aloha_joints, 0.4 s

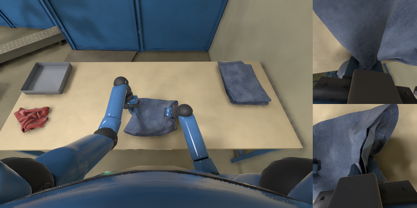R joints -15 -4 101 11 -71 17, 488 -69 869, 38 28 -88, 0 -95 -31, 18. L joints -3 23 65 19 -111 3, 486 125 867, -39 -28 -88, 0 -95 31, 26. Torso joints 763. Base. Head 0 60. Camera 98 0 1672, 50 0 -87, 0 -100 0
[-0.056, 0.405, 1.141, 0.332, -1.929, 0.050, 0.28, -0.254, -0.065, 1.764, 0.190, -1.239, 0.297, 0.19, 0.763, 0.000, 0.000, 0.000, 0.000, 1.049]

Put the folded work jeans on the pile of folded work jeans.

[-0.056, 0.405, 1.135, 0.332, -1.924, 0.047, 0.21, -0.255, -0.068, 1.760, 0.191, -1.230, 0.295, 0.12, 0.806, 0.000, 0.000, 0.000, -0.002, 1.049]
